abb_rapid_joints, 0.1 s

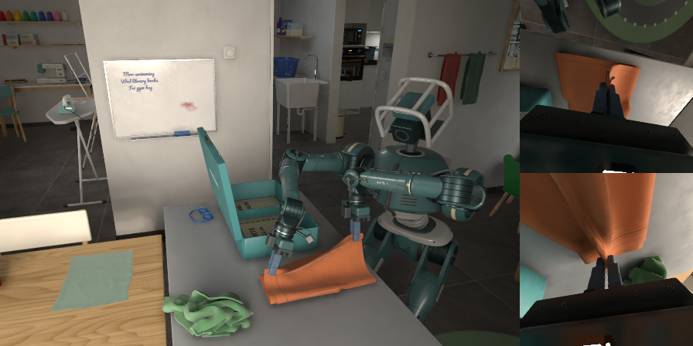R joints 102 17 -110 66 -91 67 -98, 646 -117 840, 37 -4 -93, 49 86 15, 7. L joints 113 10 -99 106 107 -88 63, 359 -4 890, 8 14 -99, 49 86 16, 3. Torso joints 246. Base. Camera 1351 565 1550, -65 -67 -36, -72 69 0
T_ROB_R: MoveAbsJ [102.4,17.5,-110.4,66.1,-90.8,67.2,-98.4], vmax, fine, tool0;
T_ROB_R: g_MoveTo 6.7;
T_ROB_L: MoveAbsJ [113.4,10.3,-98.7,105.9,107.0,-88.1,62.8], vmax, fine, tool0;
T_ROB_L: g_MoveTo 3.3;
Set_torso [245.7];
Set_base [0.0,0.0,0.0];

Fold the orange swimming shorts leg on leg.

T_ROB_R: MoveAbsJ [102.0,20.6,-110.2,70.1,-92.6,63.4,-95.9], vmax, fine, tool0;
T_ROB_R: g_MoveTo 7.7;
T_ROB_L: MoveAbsJ [112.6,3.9,-100.6,104.9,104.8,-87.6,67.6], vmax, fine, tool0;
T_ROB_L: g_MoveTo 1.1;
